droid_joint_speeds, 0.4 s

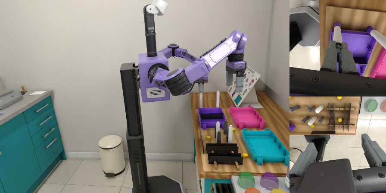R joints 154 82 52 111 -17 -142 85, 399 -400 1217, 0 1 -100, 0 -100 -1, 94. L joints 105 55 67 124 -62 -91 -12, 408 180 1002, 0 0 -100, 96 -28 0, 11. Torso joints 836. Base. Camera -27 -1362 1550, 0 94 -33, 100 -4 -9

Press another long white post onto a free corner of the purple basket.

[-0.02, -0.03, 0.00, -0.03, -0.02, 0.04, -0.03, 0.00, -0.04, -0.02, -0.02, -0.04, -0.05, 0.05, -0.03, 1.00, -0.002, 0.000, 0.000, 0.000]
